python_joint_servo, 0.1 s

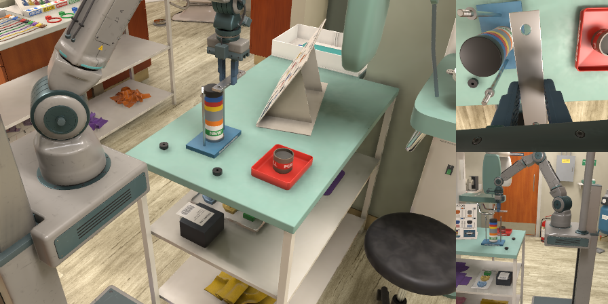R joints 39 30 33 104 -21 52 2, 543 -114 256, 0 -1 -100, 3 -100 1, 27. Torso joints 604. Base. Camera -455 -750 820, 69 44 -57, 54 -84 0
arm.servo_j([0.673, 0.529, 0.580, 1.810, -0.366, 0.908, 0.041])
arm.gripper.move(0.027)
torso.move(0.604)
base.move(0.000, 0.000, 0.000)

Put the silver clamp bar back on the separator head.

arm.servo_j([0.635, 0.475, 0.630, 1.833, -0.346, 0.944, 0.120])
arm.gripper.move(0.015)
